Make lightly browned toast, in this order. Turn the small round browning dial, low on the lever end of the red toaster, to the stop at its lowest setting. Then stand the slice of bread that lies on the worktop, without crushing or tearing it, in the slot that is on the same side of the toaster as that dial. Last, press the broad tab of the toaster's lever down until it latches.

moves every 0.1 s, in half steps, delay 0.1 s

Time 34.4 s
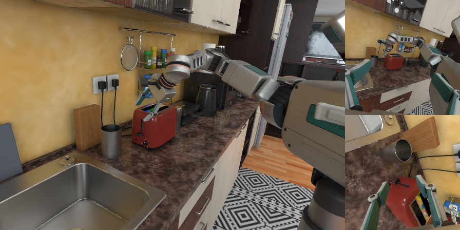C519 R473569463450576542446435554070e546517509 L575520339459507591591495542144e611594249

hold
hold
hold
hold
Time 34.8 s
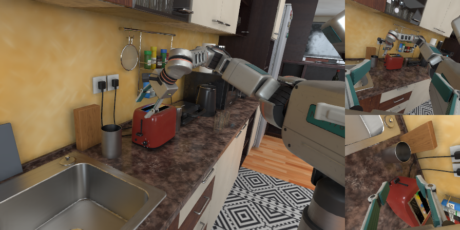C519 R474565460451576542445436554070e546514507 L575520339459507591591495542144e611594249

hold
hold
hold
hold
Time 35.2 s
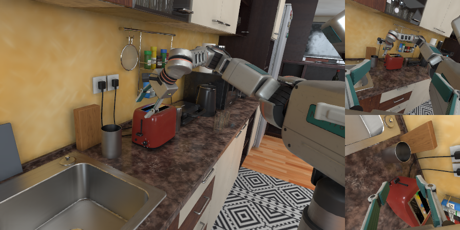C519 R474565460451576542446436554070e546514507 L575520339459507591591495542144e611594249

hold
hold
